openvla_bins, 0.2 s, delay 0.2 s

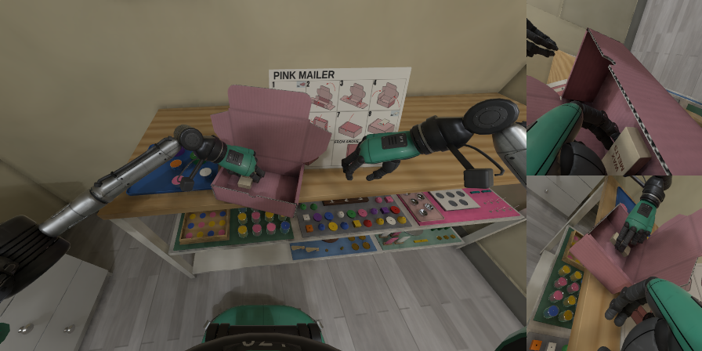R 247 0 445, 5 50 87, -97 -18 16, 31, tips 15 24 124, 24 70 126, 7 70 126, -10 40 66, -22 39 60. L -48 1 558, 11 27 96, -97 -20 17, 37, tips 16 -19 124, 24 -71 125, 7 -71 125, -10 -43 56, -22 -42 51. Base. Head 0 41. Camera 441, 0 -66 -75

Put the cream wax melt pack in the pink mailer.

128 128 128 128 128 128 84 128 128 128 128 128 128 128 128 128 128 128 128 128 128 128 128 128 128 128 128 128 113 128 130 128 128 126 128 128 126 128 128 128 128 128 128 128 128 128 128 128 128
